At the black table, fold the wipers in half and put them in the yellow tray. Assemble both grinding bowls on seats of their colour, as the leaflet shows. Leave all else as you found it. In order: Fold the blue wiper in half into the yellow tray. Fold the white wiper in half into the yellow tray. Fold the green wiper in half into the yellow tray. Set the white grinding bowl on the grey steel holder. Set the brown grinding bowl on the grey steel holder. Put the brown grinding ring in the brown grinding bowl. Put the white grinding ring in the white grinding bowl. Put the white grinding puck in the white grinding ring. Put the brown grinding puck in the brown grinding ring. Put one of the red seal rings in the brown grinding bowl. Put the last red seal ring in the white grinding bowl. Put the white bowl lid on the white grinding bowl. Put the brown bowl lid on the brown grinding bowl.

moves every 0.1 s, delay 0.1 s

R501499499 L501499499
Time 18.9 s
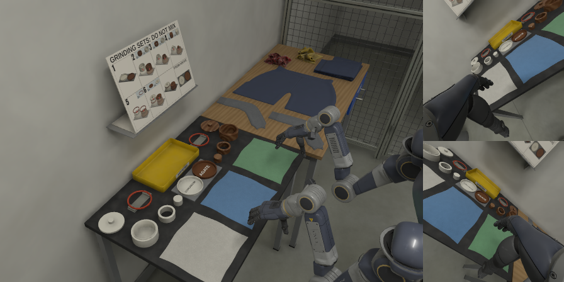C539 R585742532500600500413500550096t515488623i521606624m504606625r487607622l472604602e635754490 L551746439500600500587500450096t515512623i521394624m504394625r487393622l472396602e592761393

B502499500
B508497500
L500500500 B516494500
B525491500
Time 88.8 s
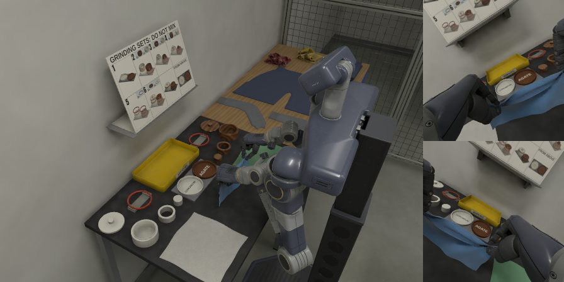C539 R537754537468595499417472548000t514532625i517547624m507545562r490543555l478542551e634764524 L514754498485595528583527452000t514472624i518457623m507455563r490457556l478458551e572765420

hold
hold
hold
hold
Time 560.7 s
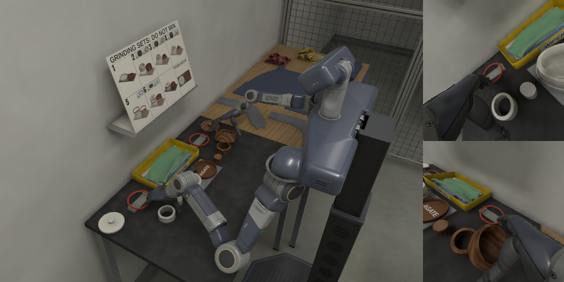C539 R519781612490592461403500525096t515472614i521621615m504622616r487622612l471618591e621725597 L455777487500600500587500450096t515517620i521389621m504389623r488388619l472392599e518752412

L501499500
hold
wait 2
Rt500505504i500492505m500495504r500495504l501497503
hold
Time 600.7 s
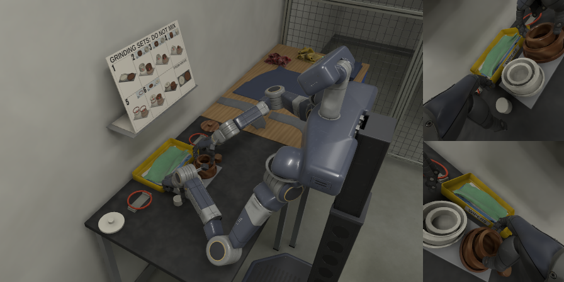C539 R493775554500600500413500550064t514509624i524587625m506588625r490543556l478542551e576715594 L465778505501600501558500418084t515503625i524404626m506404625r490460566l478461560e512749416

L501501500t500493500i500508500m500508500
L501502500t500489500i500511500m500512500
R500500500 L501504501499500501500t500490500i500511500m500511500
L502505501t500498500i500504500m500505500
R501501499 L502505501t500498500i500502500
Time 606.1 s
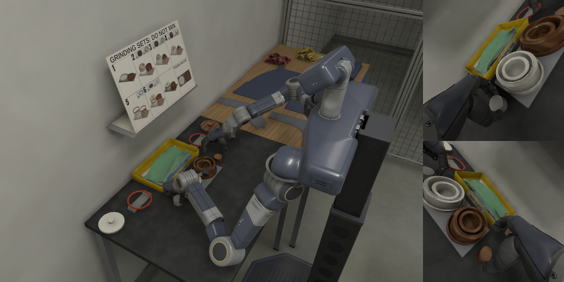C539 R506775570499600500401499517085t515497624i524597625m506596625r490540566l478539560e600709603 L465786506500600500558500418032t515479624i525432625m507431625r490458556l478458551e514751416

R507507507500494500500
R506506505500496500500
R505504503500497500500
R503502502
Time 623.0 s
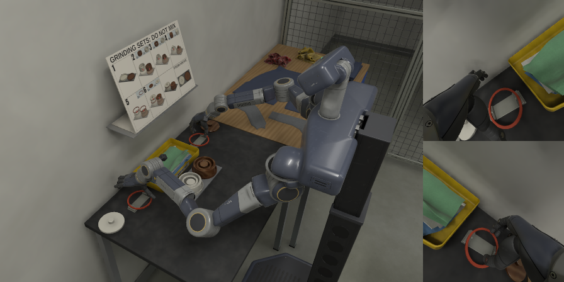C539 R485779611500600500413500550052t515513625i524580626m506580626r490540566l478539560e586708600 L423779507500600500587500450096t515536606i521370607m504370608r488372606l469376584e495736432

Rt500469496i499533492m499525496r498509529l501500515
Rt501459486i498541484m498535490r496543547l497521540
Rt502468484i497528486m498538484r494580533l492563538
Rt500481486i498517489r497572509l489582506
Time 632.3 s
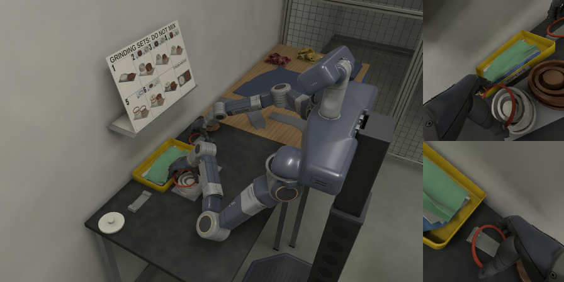C539 R484789610500600500413500550096t515487623i521603625m504603625r488599621l472598606e583714597 L473774526501600500587499450096t515513623i520397625m504398626r488402622l472402605e503746437

L511504507
L507503505
hold
hold
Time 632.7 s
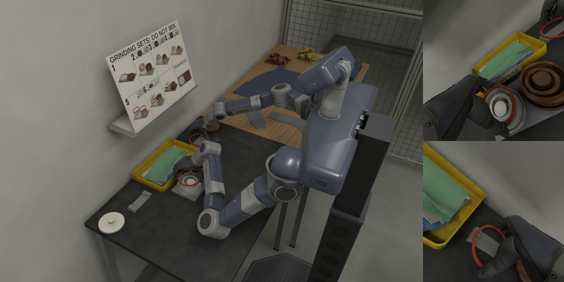C539 R484789610500600500413500550096t515487623i521603625m504603625r488599621l472598606e583714597 L477775529501600500587499450096t515513623i520397625m504398626r488402622l472402605e504747440

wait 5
L500500499
L500501499
L500502498500499501500
L500502498
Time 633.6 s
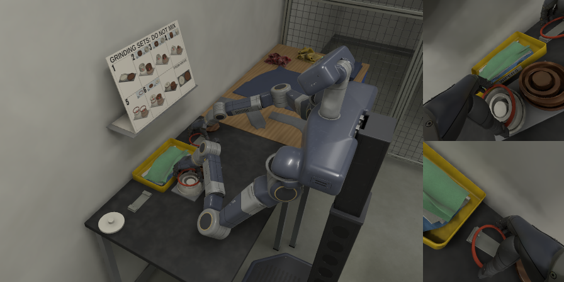C539 R484789610500600500413500550096t515487623i521603625m504603625r488599621l472598606e583714597 L477776529501600500587499450096t515513623i520397625m504398626r488402622l472402605e504747440

L501502499
L501502499
L501502499
L500502499
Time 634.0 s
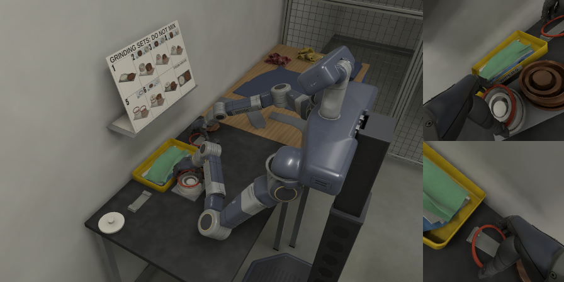C539 R484789610500600500413500550096t515487623i521603625m504603625r488599621l472598606e583714597 L477777529500600500587500451096t515513623i520397625m504398626r488402622l472402605e505747439

L500503499
Rt499509502i499496501 L501503499
L501502499
L501501499
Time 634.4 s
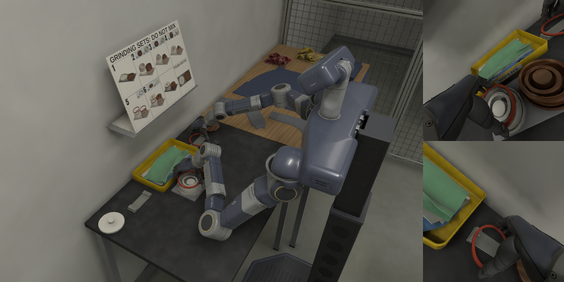C539 R484789610500600500413500550096t515487623i521603625m504603625r488599621l472598606e583714597 L477778529500600500587500451096t515513623i520397625m504398626r488402622l472402605e505748439

L500501499
hold
L501500499
hold
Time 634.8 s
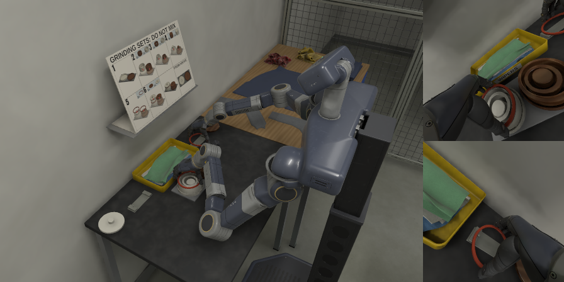C539 R484790610500600500413500550096t514487622i521603625m504603625r488599621l472598606e583714597 L477779529500600500587500451096t515513623i520397625m504398626r488402622l472402605e505748439

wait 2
R501497499 L500500499501501500500t500496501m500501500
R501495499 Lt499500500i500499500m500501500r500500501
R501494499 Lt500501499i500498499m500498500r500498500l500498499
R500495499 Lt500502499i500497499m500497500r500497500l500497498
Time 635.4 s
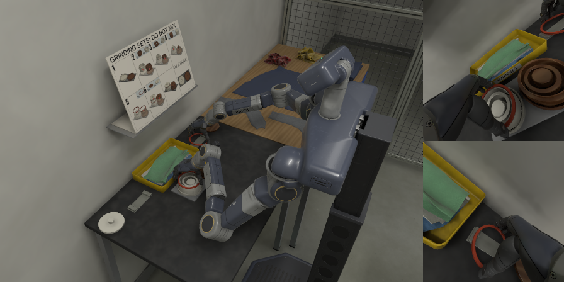C539 R484789610500600500413500550096t514487622i520603625m504603625r488599621l472598606e583714597 L477779529500600501587500450096t515514622i520397625m504397626r488401622l472402605e506748438

R500495499 Lt500505497i500496498m500496499r500496500l500496497
R501494499499500500500 Lt500506496i500493496m500492496r500490497l500492495
R501494499 Lt500503498i500491496m500492496r500488496
R501494499 L501498499i501490495r500491496l500494497
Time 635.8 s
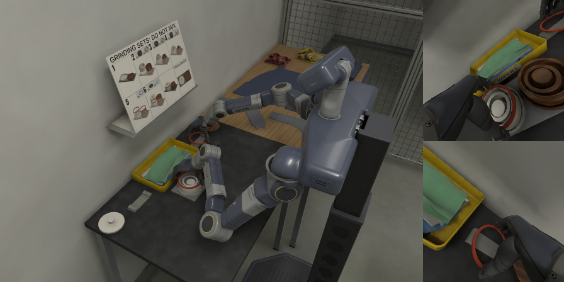C539 R484787610500600499413500550096t514487622i520603625m504603625r488599621l472598606e584713598 L477779529500600501587500450096t515519619i520395624m504392624r488395621l472396602e506749438

R501492498 L501492499l500496498
R502489498e499492502 L500485499t501500501
R503485497 L498484498
R504483495 L495486495
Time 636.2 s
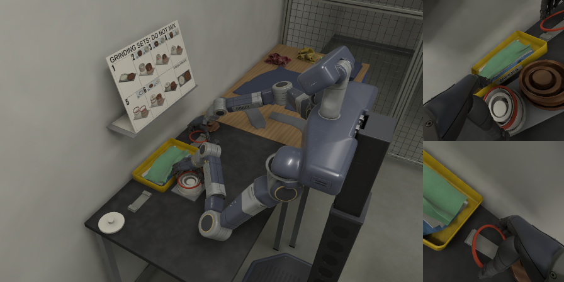C539 R484783610500600499413500550096t514487622i520603625m504603625r488599621l472598606e584711599 L477776529500600501587501450096t515519619i521388622m504387621r488386618l472390598e505747439

R506484492 L486489488t500499500l500499499
R508486488 L475492481e494494486
R511488484 L469496476e495494482
R512489481 L468497475l500497498
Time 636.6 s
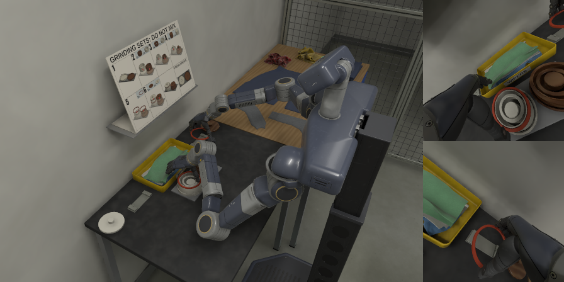C539 R487777607500600499413500550096t514487622i520603625m504603625r488599621l472598606e587708600 L470771524500600501587501450096t516519620i521388622m504387621r488386618l472391599e503745436

R512492479 L470498478
R511494478e504495502 L472499480
R509496479 L472500481
R507498480 L472500481
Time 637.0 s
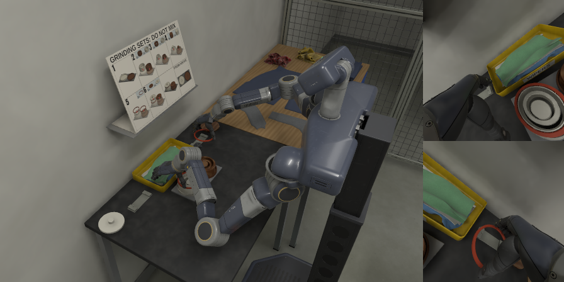C539 R492773598500600499413500550096t514487622i520603625m504603625r488599621l472598606e591706602 L457771514500600501587500450096t516519620i521388622m504387621r488386618l472389597e502744429

R505500479 L472499481l500501500
R504500478 L472499481e495491492
R503499477 L472500481
R502499477 L472500482l500499500
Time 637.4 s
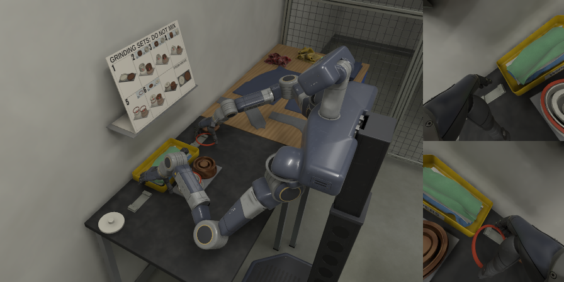C539 R494773589500600499413500550096t514487622i520603625m504603625r488599621l472598606e591706602 L444771506500600500587500450096t515519620i521388622m504387621r488386618l472390598e501741425

R501499477 L472501482l500500501
R500499476e489500497 L472500482
R500499476e487500496 L473500482
R500499477e488501496 L473500482
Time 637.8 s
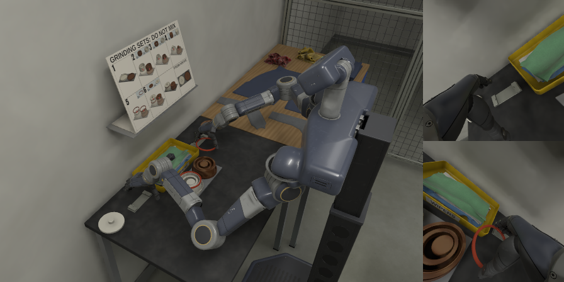C539 R494773579500600499413500550096t514487622i520603625m504603625r488599621l472598606e588707601 L431771498500600501587500450096t515519619i521388622m504387621r488386618l472389598e499738423

R499499476 L473501481l500499499
R499500477 L473501482
R498499477 L473501482
R498499477 L474501482
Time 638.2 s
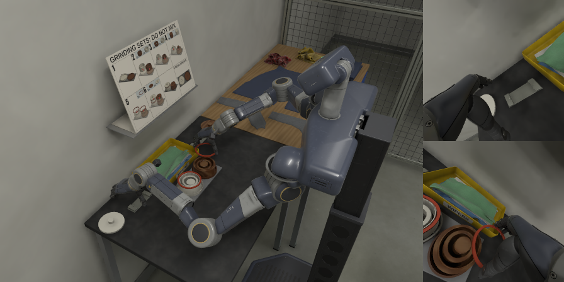C539 R494773569500600499413500550096t514487622i520603625m504603625r488599621l472598606e583708599 L418772490500600501587500450096t515519620i521388622m504387621r488386618l472391599e496735423

R498501478e485503493 L475503482l499497498
R498503479e484502492 L475506483
R497504481e485503492 L478509484
R497505484e487505492 L481508486l500501500
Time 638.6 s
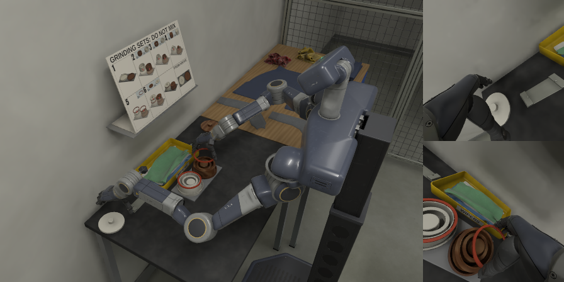C539 R492773559500600499413500550096t514487622i520603625m504603625r488599621l472598606e577709596 L406774482501600501587500450096t516519620i521388622m504387621r488386618l472389598e493730425

R499504489e491504494 L486507489l500501500
R500502492 L491504493
Ll500499500
R501500499 Ll500500501
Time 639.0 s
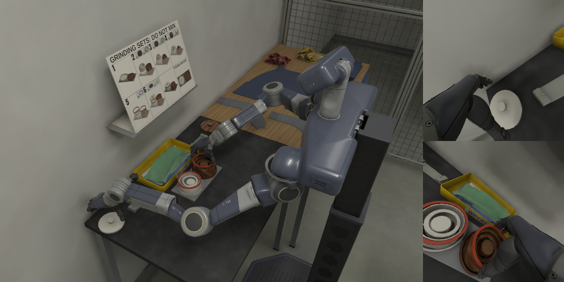C539 R491775554500600499413500550096t514487622i520603625m504603625r488599621l472598606e573711593 L399778478501600501587500450096t515519619i521388622m504387621r488386618l472390597e491727428

hold
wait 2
Ll500499499
hold
Ri501497501
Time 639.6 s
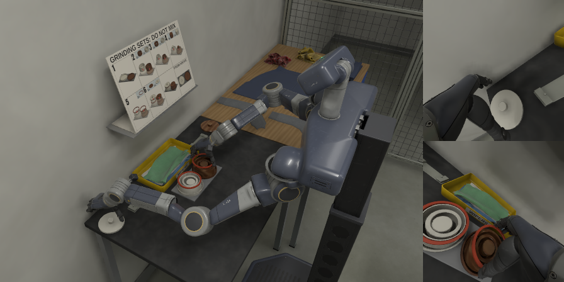C539 R491775554500600499413500550096t514487622i520603625m504603625r488599621l472598606e573711593 L399778478500600501587500450096t515519620i521388622m504387621r488386618l472390598e491727428

L502499501
hold
L502499500
hold
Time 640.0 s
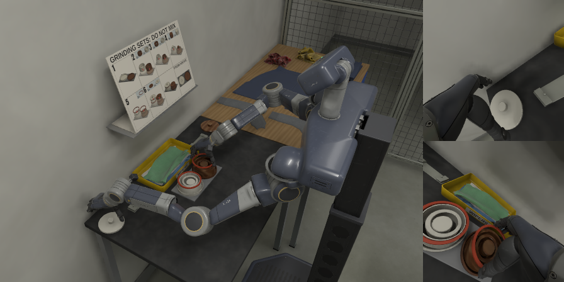C539 R491775554500600499413500550096t514487622i522603625m504603625r488599621l472598606e573711593 L399778478500600501587500450096t515519620i521388622m504387621r488386618l472391599e491727428

R502500501
hold
R502501500
R502501499501500500500
R502501499
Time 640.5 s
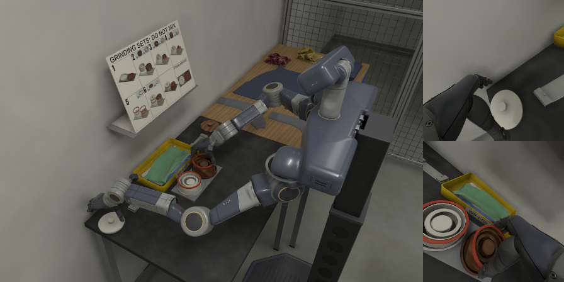C539 R491776554500600499413500550096t514487622i522603625m504603625r488599621l472598606e573711593 L399778478500600501587500450096t515519620i521388622m504387621r488386618l472391599e491728428

R502501499
R502502500
R502502501
R502502501t499508503i499496501
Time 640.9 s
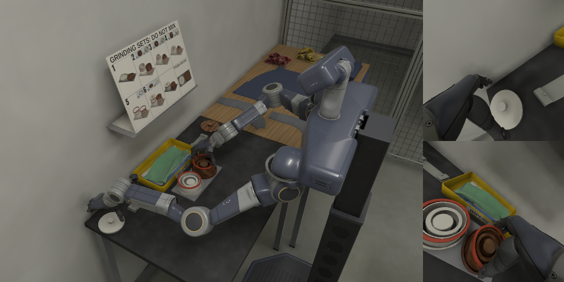C539 R492777554500600500413500550096t514487622i522603625m504603625r488599621l472598606e573712593 L399778478500600501587500450096t515519620i521388622m504387621r488386618l472391599e491728428

R501502500
R501502500
R501502500
hold
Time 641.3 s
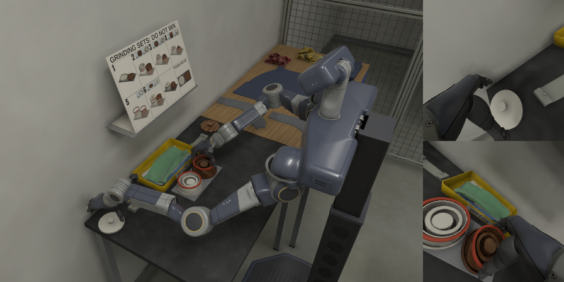C539 R492778554500600500413500550096t514487623i521602625m504603625r488599622l472598606e573712593 L399778478500600501587500450096t515519620i521388622m504387621r488386618l472391599e491728428

R502501500
R502501500
R501501500t501509502m500498500
hold
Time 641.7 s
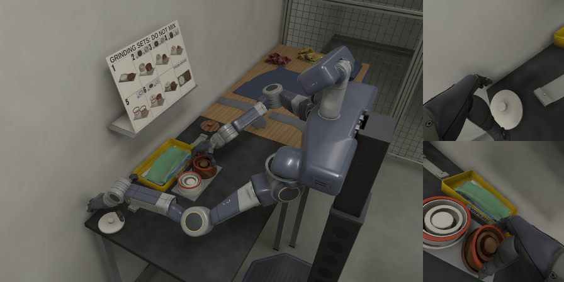C539 R492779554500600500413500550096t514487623i521603625m504603625r488599622l472598606e573713593 L399778478500600501587500450096t515519620i521388622m504387621r488386618l472391599e491728428

hold
hold
R501499499501500500500
R501499499502500500500
R501500499502500499500
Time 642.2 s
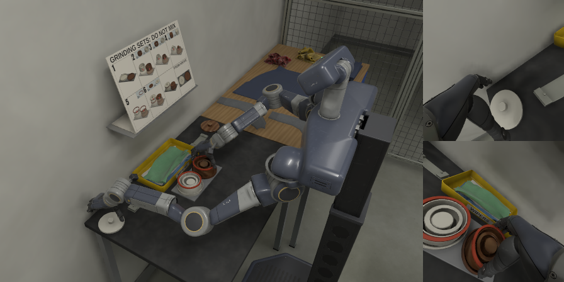C539 R492779554500600501413500550096t515487623i521603625m504603625r488599622l472598606e573713593 L399778478500600501587500450096t515519620i521388622m504387621r488386618l472391599e491728428

R501500499502500499500
R501499499503500499500t499508502
R501499499503500499500
hold
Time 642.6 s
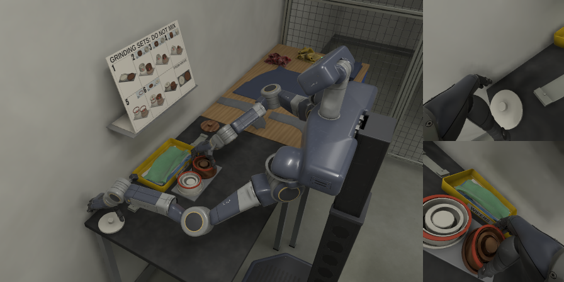C539 R492779553502600504413499550096t515487622i521603625m504603625r488599622l472598606e571712592 L399778478500600501587500450096t515519620i521388622m504387621r488386618l472391599e491728428

hold
hold
R501500501t499504501i500498500m500499500r500499500
Rt501500500i500499500m500499500r500500501
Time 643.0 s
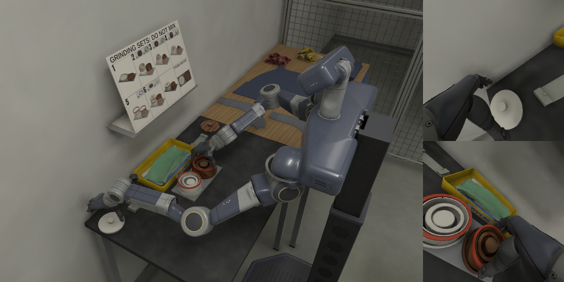C539 R492779553502600506413499550096t515487622i521603625m504603625r488599622l472598606e570712591 L399778478500600501587500450096t515519620i521388622m504387621r488386618l472391599e491728428

Rt500499500i500502500m500502500r500502500l500501499
R501500500t500498499m500503500r500503500l500502499
Rt500497499i500504499m500505499r500504500l500504498
Rt500494498i500507497m500508497r500510498l500507496
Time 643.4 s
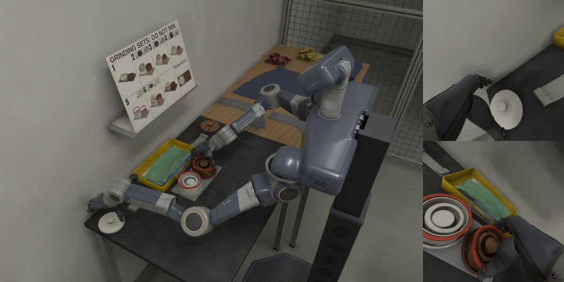C539 R492779553502600506413499550096t515485622i521605624m504605625r488601622l472600605e570712591 L399778478500600501587500450096t515519620i521388622m504387621r488386618l472391599e491728428

Rt500494496i500508495m500507496r500512496l501507496
R502498500t500497498i500508496l500507496
R502492500t500501499i500507496m500502499r500504498l499505496e498493501
R501485500i500505497
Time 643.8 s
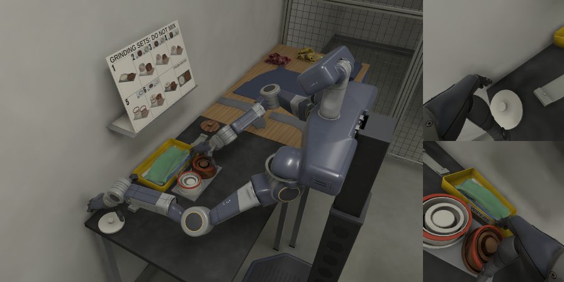C539 R492779553502600506413499550096t515479619i521611622m504613621r488614618l472608600e570712591 L399778478500600501587500450096t515519620i521388622m504387621r488386618l472391599e491728428

R501484502l499503497
R502486507499500500500l500502498
R504490519497500501500
R506493530497500501500
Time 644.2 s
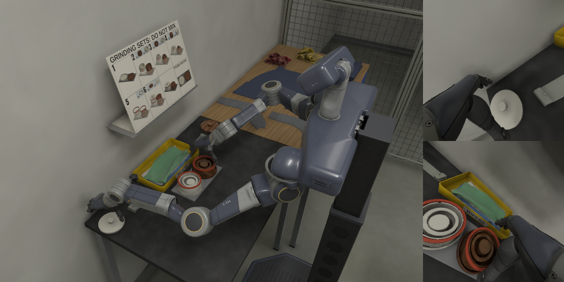C539 R492772556502600505413500550096t515480619i521611622m504614621r488614618l473607600e571709593 L399778478500600501587500450096t515519620i521388622m504387621r488386618l472391599e491728428

R507495537497500501500e529495515
R507497539497500502500l499502498e528494513
R506498538e525496510
R505499534l499504497e517497506
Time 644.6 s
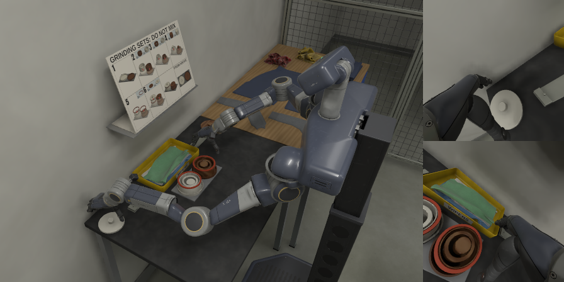C539 R494771572500600500413500550096t515480619i521611622m504614621r488614618l473606601e583707599 L399778478500600501587500450096t515519620i521388622m504387621r488386618l472391599e491728428

R504500532e515497505
R504500533e513498504
R504500533l499502498e511498503
R504500533e511497503
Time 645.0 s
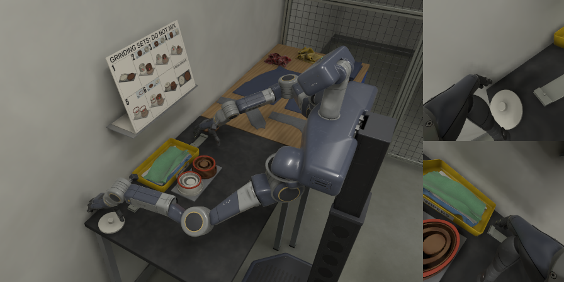C539 R495771587500600500413500550096t515480619i521611622m504614621r488614618l473608600e591705602 L399778478500600501587500450096t515519620i521388622m504387621r488386618l472391599e491728428

R503500533
R503500533
R503500532l500502498
R503500532
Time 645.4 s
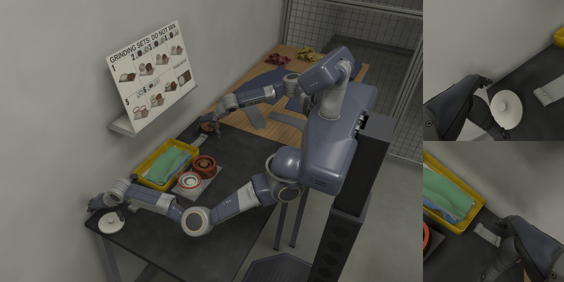C539 R496771601500600500413500550096t515480619i521611622m504614621r488614618l473606601e596704603 L399778478500600501587500450096t515519620i521388622m504387621r488386618l472391599e491728428

R503500532e501500500
R503501532e500500500
R504501532e500501500
R504501532e498502500
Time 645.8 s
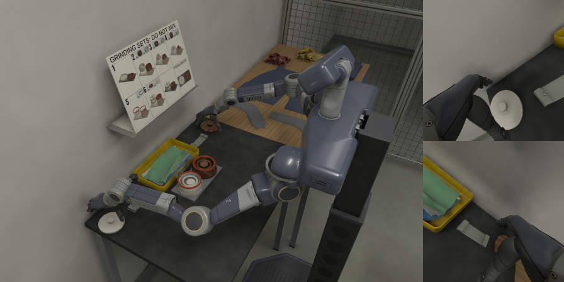C539 R497772616500600500413500550096t515480619i521611622m504614621r488614618l473606601e598704603 L399778478500600501587500450096t515519620i521388622m504387621r488386618l472391599e491727428

R503500531500500500500
R503501530
R504505530
R504508529
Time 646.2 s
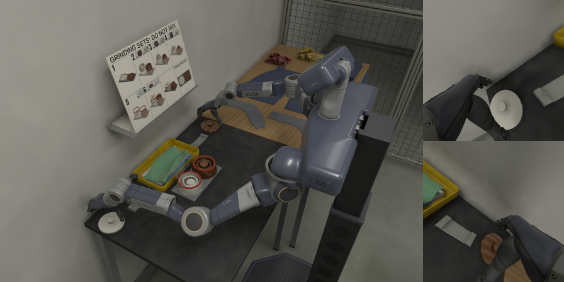C539 R498773630500600499413501550096t515480619i521611622m504614621r488614618l473606601e598706603 L399778478500600501587500450096t515519620i521388622m504387621r488386618l472391599e491728428

R504510526
R503511522
R503508516
R503505510
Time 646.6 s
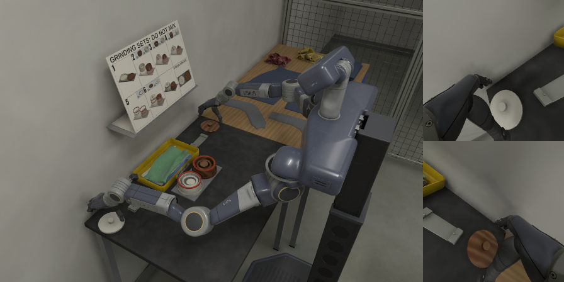C539 R499778641500600499413501550096t515480619i521611622m504614621r488614618l473606601e595710602 L399778478500600501587500450096t515519620i521388622m504387621r488386618l472391599e491728428

R502502505
hold
hold
hold
hold
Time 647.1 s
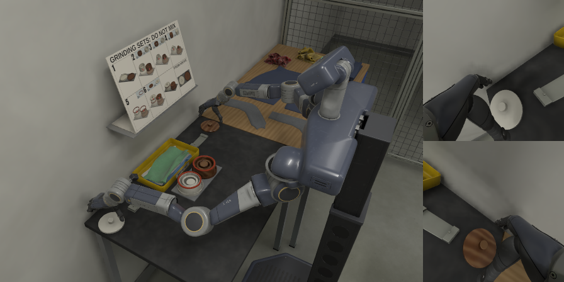C539 R500779643500600500413500550096t515480619i521611622m504614621r488614618l473606601e594712601 L399778478500600501587500450096t515519620i521388622m504387621r488386618l472391599e491728428

hold
R501498499
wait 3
Ll499497498
Lt500499501i501499499m500501501r500509502
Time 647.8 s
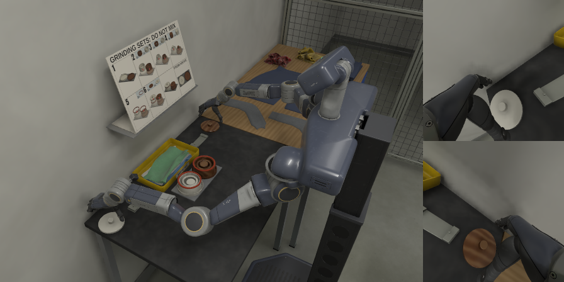C539 R500779643500600500413500550096t515480619i521611622m504614621r488614618l473606601e594712601 L399778478500600501587500450096t515519620i521388622m504387621r488386618l472391599e491728428

Lt500496502i502502501m501503502r500540500l501519508
Lt500494503i502504502m502506503r501567475l505555503
Lt500494503i502503502m502506503r502556454l507568475
Lr501528453l505545454
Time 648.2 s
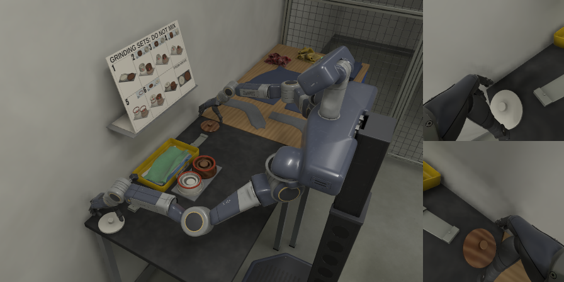C539 R500779643500600500413500550096t515480619i521611622m504614621r488614618l473606601e594712601 L399778478500600501587500450096t515515622i523393624m506391624r489446604l475432605e491728428

Lt500498501l502515464
Lr501501491l501501486
hold
Rt500501501l500502499 Lr500500499l501500498
Rt500502502i501501500m501499501r500492502l499501499 Lr500500499
